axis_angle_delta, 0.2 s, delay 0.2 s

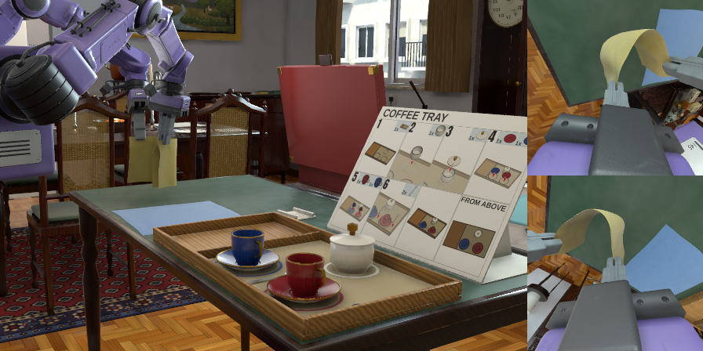R 543 44 163, -8 16 -98, 43 -88 -18, 2. L 545 159 163, -15 -29 -95, -44 -84 32, 2. Base. Camera -433 -1271 342, 71 69 -17, 70 -72 0

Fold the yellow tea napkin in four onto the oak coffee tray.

right position: 0.5 0.5 0.0; rotation: 0.32 0.12 -0.94 10.2; gripper: 0.4
left position: 0.1 -2.4 0.0; rotation: -0.34 0.14 0.93 15.6; gripper: 0.4
base: 0.0 0.0 0.0
